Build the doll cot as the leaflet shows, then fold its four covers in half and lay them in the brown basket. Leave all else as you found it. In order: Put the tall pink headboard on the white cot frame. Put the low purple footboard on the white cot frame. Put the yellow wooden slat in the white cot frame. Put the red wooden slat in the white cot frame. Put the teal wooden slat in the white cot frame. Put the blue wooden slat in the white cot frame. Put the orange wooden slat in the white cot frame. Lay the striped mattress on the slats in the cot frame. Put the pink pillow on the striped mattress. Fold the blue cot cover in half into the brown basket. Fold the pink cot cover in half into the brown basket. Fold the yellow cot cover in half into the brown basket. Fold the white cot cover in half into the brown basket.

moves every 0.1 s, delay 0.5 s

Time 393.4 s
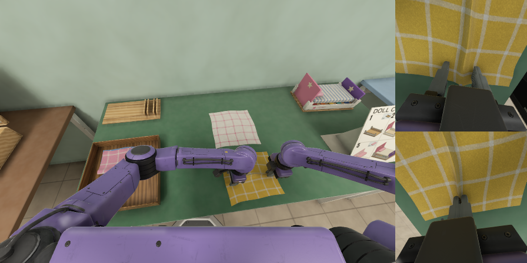C555 R587672304500600500491500600003e634572252 L541672299500600500508500400046e458612295 E500555

L500503502500500500497
Le500504498
L500503502500500500497
hold
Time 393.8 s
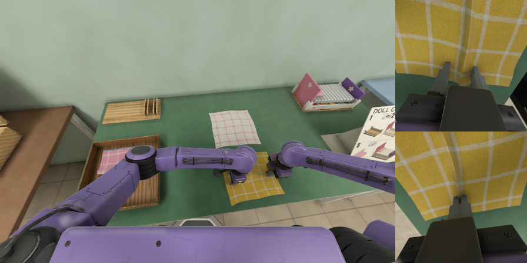C555 R587672304500600500491500600003e634572252 L541672299500600500508500400041e458611295 E500555

L500503501500500500497
hold
L500503501500500500497
hold
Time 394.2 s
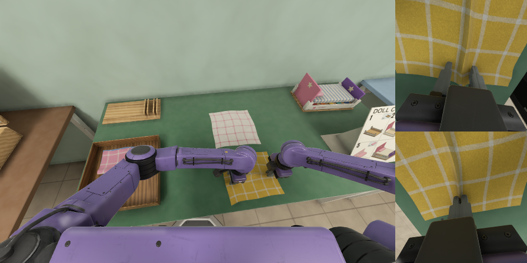C555 R587672304500600500491500600003e634572252 L541672299500600500508500400037e458612294 E500555

L500503502500500500497
hold
L500503502500500500497
hold
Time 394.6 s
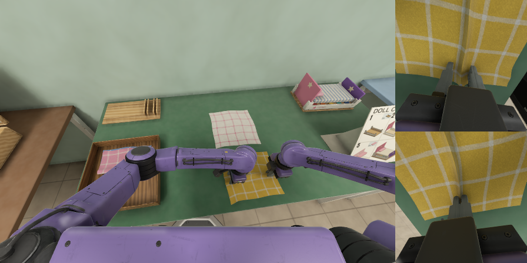C555 R587672304500600500491500600003e634572252 L541672299500600500508500400032e458612294 E500555

L499503501500500500497
hold
L499503501500500501497
hold
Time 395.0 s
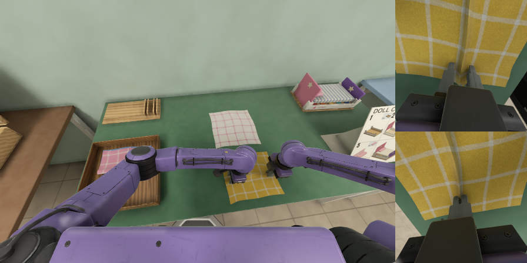C555 R587672304500600500492500600003e634572252 L541672299500600500508500400027e458612294 E500555

L500503502500500500497
hold
L500503502500500500497
hold
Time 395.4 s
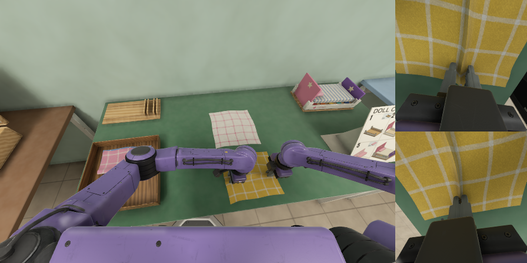C555 R587672304500600500491500600003e634572252 L541672299500600500508500400022e458612294 E500555

L500503501500500500497
hold
L499503501500500500497
hold
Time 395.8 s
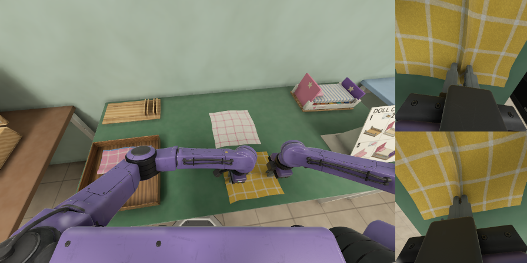C555 R587672304500600500492500600003e634572252 L541672299500600500508500400017e458612294 E500555

L499503502500499500497
hold
hold
hold
